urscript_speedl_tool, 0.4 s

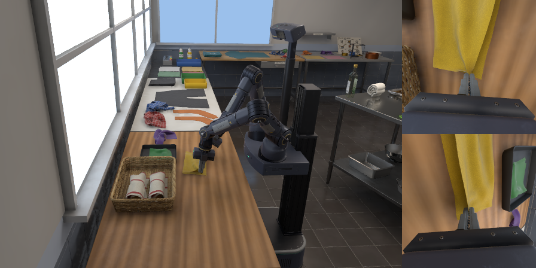R 34 875 1811, -54 84 3, -84 -54 4, 2. L 18 875 1571, -14 99 0, 99 14 6, 2. Base. Camera 905, 1 39 92, 100 -2 0

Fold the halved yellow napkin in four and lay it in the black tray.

speedl(in_tool([-0.006, -0.015, 0.008, -0.09, -0.01, 0.00]), a=5) # right
rq_move(255) # right
speedl(in_tool([0.000, 0.020, 0.013, 0.01, -0.08, -0.57]), a=5) # left
rq_move(250) # left
set_base([0.000, 0.000, 0.000])
